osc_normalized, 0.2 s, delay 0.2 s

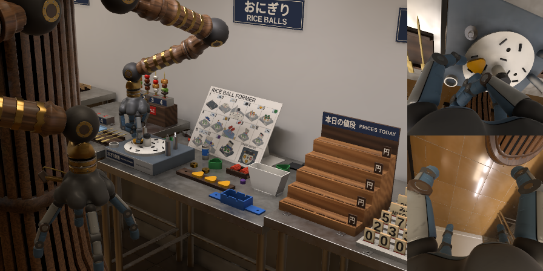R 301 -444 241, 0 0 -100, 77 64 0, 195, tips 0 -110 179, 109 0 179, 0 109 179, -109 0 179. L -60 642 101, 2 -1 -100, 80 60 1, 0, tips 0 -34 116, 39 0 179, 0 7 145, -40 0 179. Base. Camera 875 -1433 883, -27 90 -33, 96 29 1

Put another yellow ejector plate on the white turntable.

[-0.002, 0.001, 0.001, 0.000, 0.000, 0.000, -1.00, 0.000, 0.000, 0.000, 0.000, 0.000, 0.000, 0.000, 0.000, 0.000, 0.000, 0.000, 0.000, 0.136, -0.058, 0.226, 0.004, 0.003, -0.128, 1.00, 0.000, 0.000, 0.000, 0.000, 0.000, 0.000, 0.000, 0.000, 0.000, 0.000, 0.000, 0.000, 0.000, 0.000, 0.000]
